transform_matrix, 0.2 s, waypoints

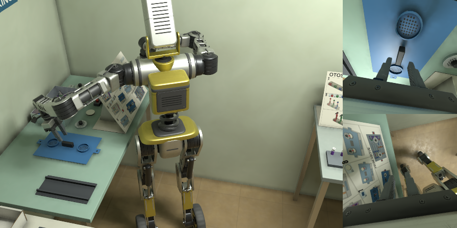R 301 40 1021, 0 0 -100, -40 -92 0, 26. L 66 524 894, -16 -30 -94, 89 -46 0, 40. Base. Camera -1438 293 2105, 78 -17 -61, -23 -97 -1
right matrix: 0.916 -0.402 -0.002 0.301 -0.402 -0.916 0.000 0.040 -0.002 0.000 -1.000 1.021; gripper: 0.026
left matrix: 0.427 0.890 -0.158 0.066 0.838 -0.455 -0.302 0.524 -0.341 -0.004 -0.940 0.894; gripper: 0.040
base: 0.000 0.000 0.000

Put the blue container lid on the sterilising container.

right matrix: 0.912 -0.409 0.000 0.301 -0.409 -0.912 -0.002 0.040 0.000 0.002 -1.000 1.021; gripper: 0.025
left matrix: 0.428 0.890 -0.158 0.062 0.837 -0.456 -0.301 0.515 -0.340 -0.004 -0.940 0.869
